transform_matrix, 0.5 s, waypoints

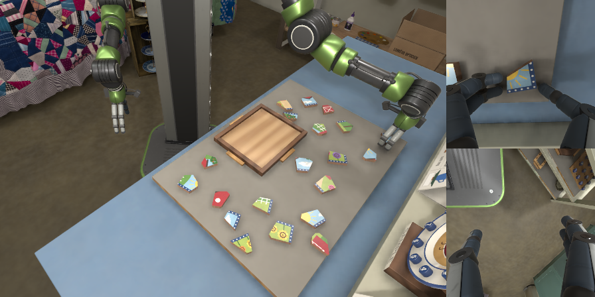R 237 -195 715, 24 3 -97, 96 12 24, 126, tips 0 -75 146, 12 74 147, -12 74 147. L 378 759 822, 0 0 -100, -65 76 0, 53, tips 0 36 133, 12 -35 134, -12 -35 134. Base. Camera 1028 188 1496, -65 1 -76, -3 100 5
right matrix: -0.122 0.964 0.238 0.237 0.992 0.117 0.035 -0.195 0.006 0.241 -0.971 0.715; gripper: 0.126; thumb: 0.000 -0.075 0.146; index: 0.012 0.074 0.147; middle: -0.012 0.074 0.147
left matrix: -0.757 -0.653 -0.002 0.378 -0.653 0.757 -0.002 0.759 0.003 0.000 -1.000 0.822; gripper: 0.053; thumb: 0.000 0.036 0.133; index: 0.012 -0.035 0.134; middle: -0.012 -0.035 0.134
base: 0.000 0.000 0.000

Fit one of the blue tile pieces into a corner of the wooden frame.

right matrix: -0.122 0.963 0.239 0.237 0.992 0.117 0.036 -0.195 0.007 0.241 -0.970 0.715
left matrix: -0.757 -0.653 0.003 0.378 -0.653 0.757 -0.002 0.759 -0.001 -0.004 -1.000 0.826; gripper: 0.036; thumb: 0.000 0.026 0.129; index: 0.012 -0.024 0.130; middle: -0.012 -0.024 0.130
